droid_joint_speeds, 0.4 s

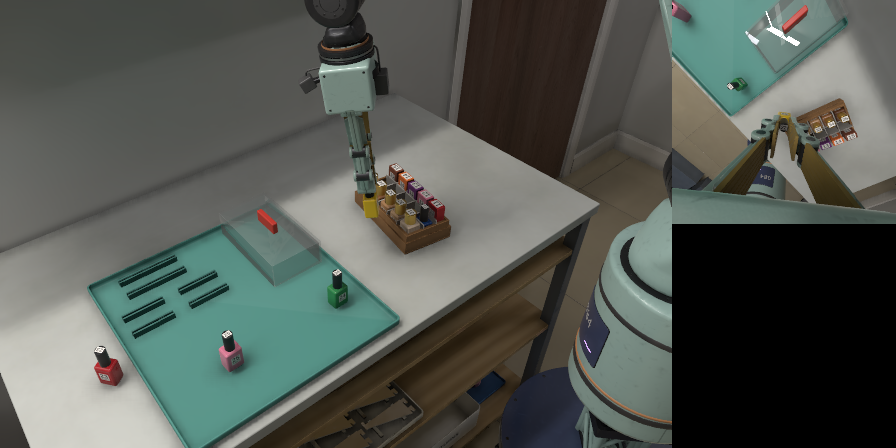R joints 7 21 117 1 50 -8, 600 -63 187, -14 3 -99, 1 -100 -3, 17. Torso joints 23. Base. Camera 528 831 827, 11 -76 -64, -99 -13 -2

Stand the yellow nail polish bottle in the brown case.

[0.30, -0.07, 0.18, -0.10, -0.02, -1.41, 0.96, 0.000, 0.000, 0.000, 0.000]
